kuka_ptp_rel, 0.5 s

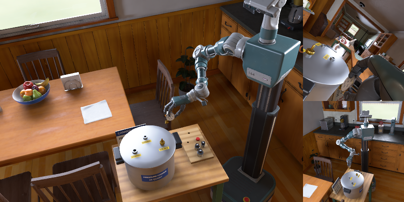R joints -25 55 -18 132 -35 -67 91, 416 -306 1000, 50 -21 -84, 75 -39 54, 36, tips 16 22 124, 24 65 124, 6 81 126, -10 42 56, -22 42 51. Torso joints 852. Base. Camera 1223 571 2089, -47 -62 -63, -75 66 -9

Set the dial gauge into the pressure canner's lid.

PTP_REL {A1 31.82, A2 -1.12, A3 -3.80, A4 -11.98, A5 36.86, A6 -4.10, A7 -22.10}
GRIP(21.4)
SET_thumb({thumb_x -0.9, thumb_y -0.1, thumb_z 0.0})
